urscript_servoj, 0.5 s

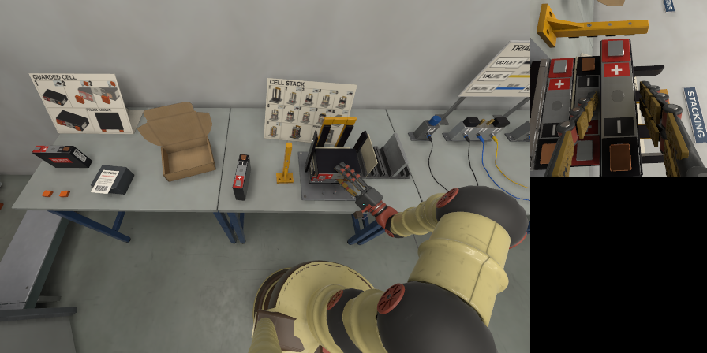R joints 35 2 84 79 -83 -89 105, 530 -16 165, 67 74 2, -1 -1 100, 61. Torso joints 270. Base. Camera 42 201 896, 50 9 -86, 17 -98 0
servoj([0.6181, 0.0339, 1.4669, 1.3765, -1.4527, -1.5595, 1.8285])
rq_move(136)
set_torso([0.270])
set_base([0.000, 0.000, 0.0000])

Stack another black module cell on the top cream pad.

servoj([0.6543, 0.0060, 1.4760, 1.4167, -1.4873, -1.5708, 1.8077])
